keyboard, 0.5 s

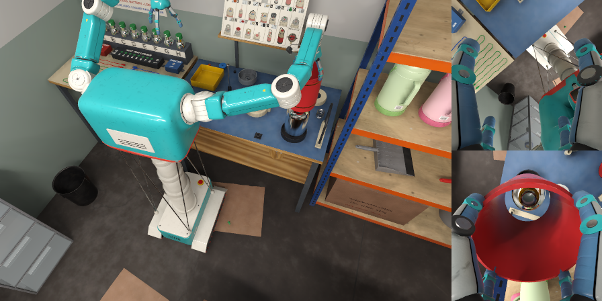R 299 816 958, 1 100 -1, 75 -1 66, 125, tips 0 -67 124, 70 0 123, 0 72 123, -68 0 124. L -310 679 1159, 0 100 -1, 95 0 -31, 126, tips 0 73 123, 73 0 123, 0 -73 123, -73 0 123. Base. Camera 2019, -5 82 56, 100 6 0

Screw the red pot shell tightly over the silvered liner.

R> a2 f73 w4 x15 index 0 -1 0 ring 1 -1 -1
